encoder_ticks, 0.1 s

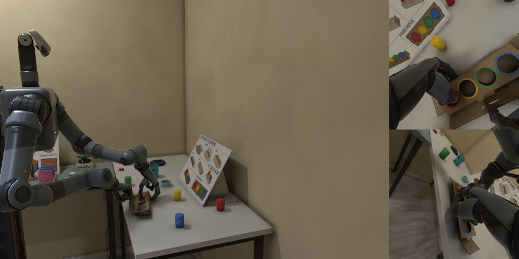R joints -14 36 -45 121 1 -40 2, 393 -83 33, 25 -4 -97, 64 76 13, 0, tips 35 78 95, 30 110 120, 6 40 65, -13 38 59. L joints 28 17 -53 87 20 -78 47, 505 3 26, -35 6 -94, -92 17 35, 40, tips 17 -23 123, 26 -78 124, 6 -81 124, -13 -42 60. Torso joints 735. Base. Camera 234 -1392 622, 35 92 -18, 93 -36 -1
1889,2457,1536,3421,2056,1592,2070,0,35,78,95,30,110,120,6,40,65,-13,38,59,2363,2236,1447,3042,2278,1155,2587,40,17,-23,123,26,-78,124,6,-81,124,-13,-42,60,735,0,0,2048

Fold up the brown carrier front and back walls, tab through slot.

1892,2457,1536,3419,2058,1591,2070,0,35,77,94,29,110,120,6,41,65,-13,38,59,2363,2235,1445,3030,2280,1160,2585,37,17,-28,122,28,-83,125,6,-83,124,-13,-42,60,735,0,0,2048
